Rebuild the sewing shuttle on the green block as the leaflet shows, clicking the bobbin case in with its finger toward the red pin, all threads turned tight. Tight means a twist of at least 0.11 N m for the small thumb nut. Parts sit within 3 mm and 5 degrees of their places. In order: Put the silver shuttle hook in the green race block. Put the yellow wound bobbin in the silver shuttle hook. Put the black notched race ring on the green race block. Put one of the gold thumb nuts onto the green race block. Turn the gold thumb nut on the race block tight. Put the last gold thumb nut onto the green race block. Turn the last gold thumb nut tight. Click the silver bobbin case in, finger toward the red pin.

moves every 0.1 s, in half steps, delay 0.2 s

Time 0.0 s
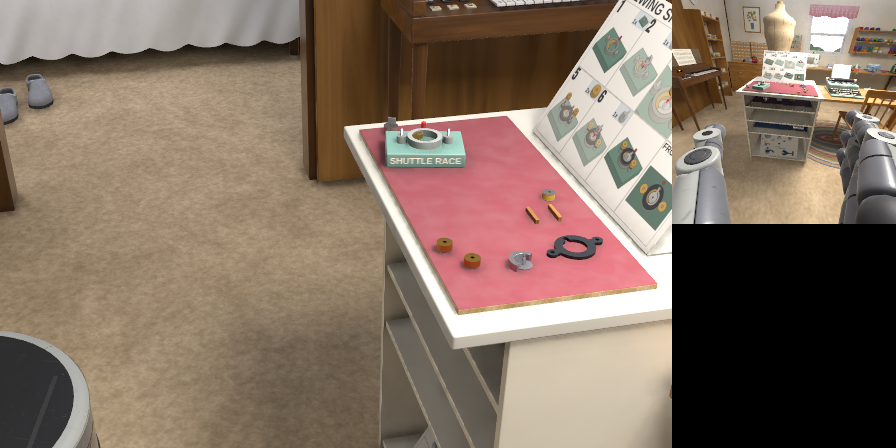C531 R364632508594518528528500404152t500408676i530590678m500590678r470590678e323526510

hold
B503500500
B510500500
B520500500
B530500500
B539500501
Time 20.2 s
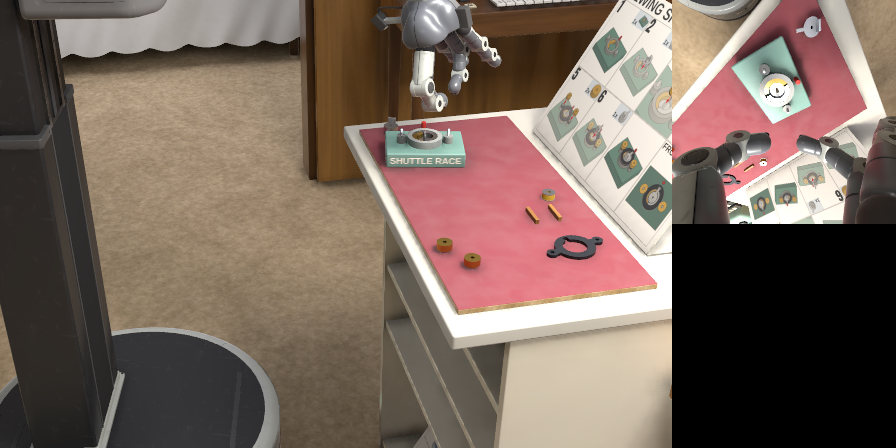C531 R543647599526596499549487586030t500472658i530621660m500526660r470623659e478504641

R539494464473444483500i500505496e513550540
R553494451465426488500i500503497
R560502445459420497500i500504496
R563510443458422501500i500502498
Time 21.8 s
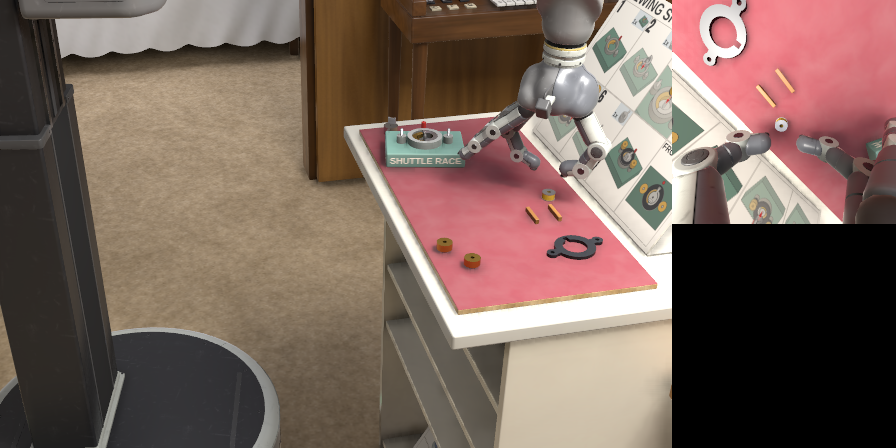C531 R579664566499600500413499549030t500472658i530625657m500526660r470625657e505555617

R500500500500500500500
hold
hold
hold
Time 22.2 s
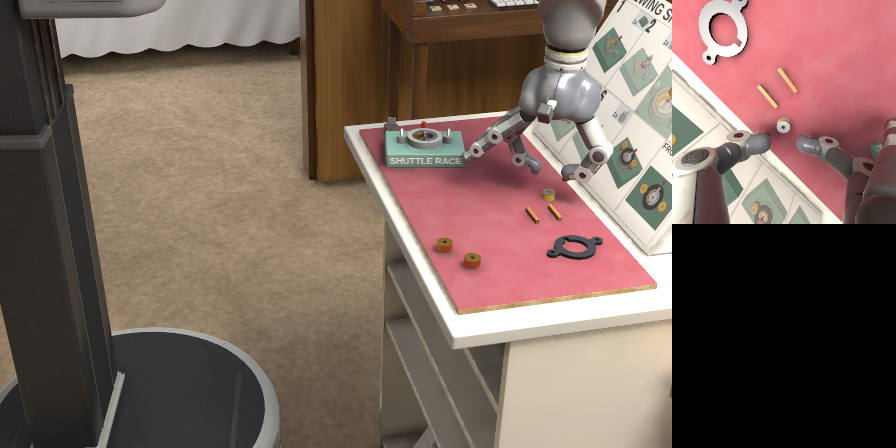C531 R580665566500600500413500549030t500472658i530625657m500526660r470625657e505555616

hold
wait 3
R499512498
R499526498
R497532499
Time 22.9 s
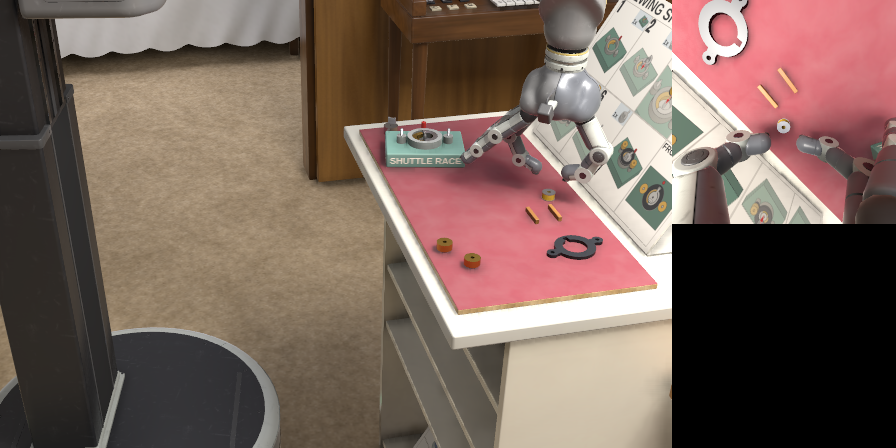C531 R580665566500600500413500549030t500472658i530625657m500526660r470625657e505555616

R499526498
R500520500
R500514500
hold
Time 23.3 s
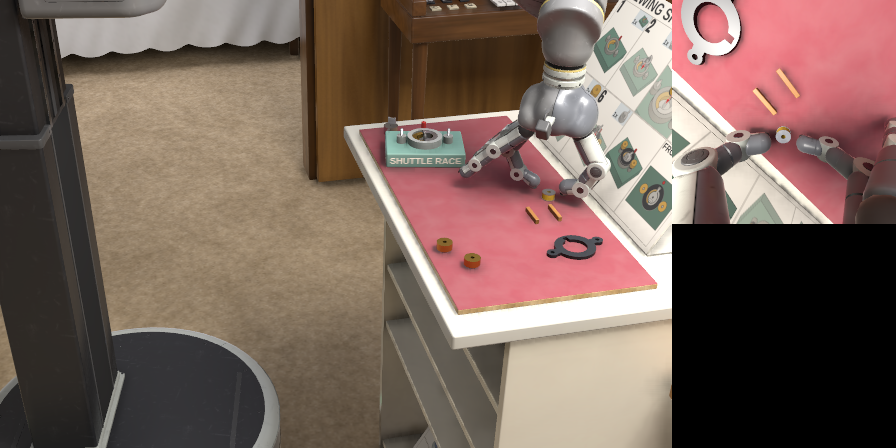C531 R579671566500600500413500549030t500472658i530625657m500526660r470625657e505559615

hold
hold
Rt500505500m500495500
hold
Rm500495500
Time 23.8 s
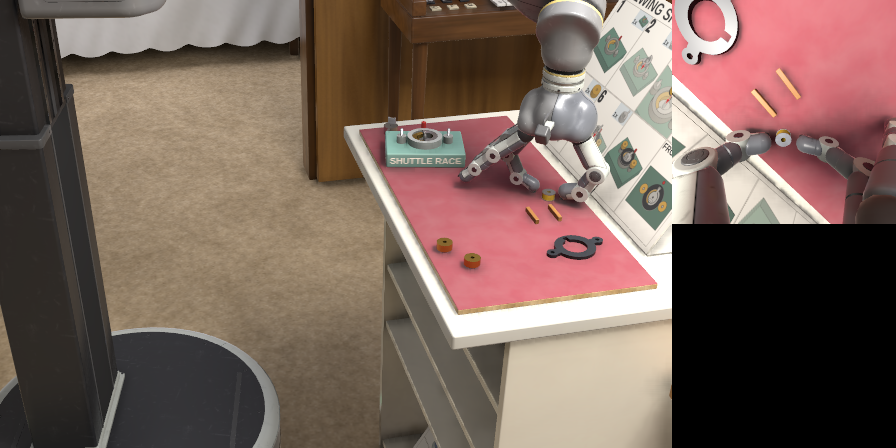C531 R579673566500600500413500549030t500472658i530625657m500526660r470625657e505560615

Rt500503500m500495500
Rt500503500m500495500
Rt500503500m500495500
Rt500504500m500495500
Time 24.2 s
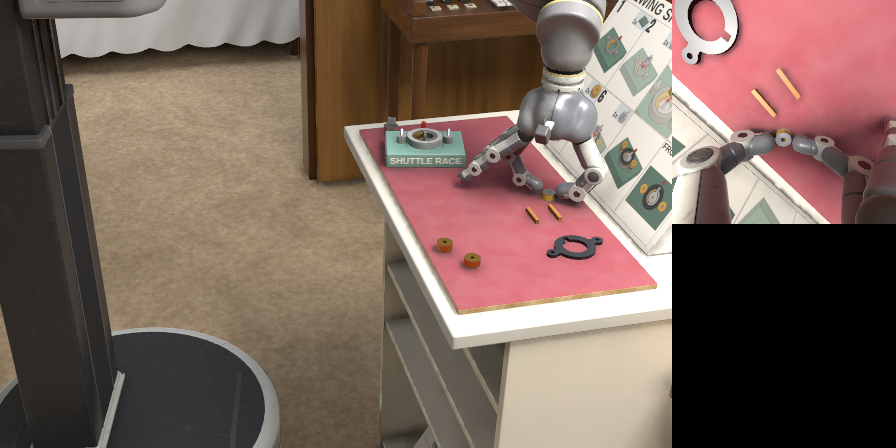C531 R579673566500600500413500549019t500477658i530625657m500520660r470625657e505560615

Rt500504500m500495500
Rt500500499i500499501m500498499
Rt500501498i500496503m500495497r500496503
Rt500502498i500493506r500493506
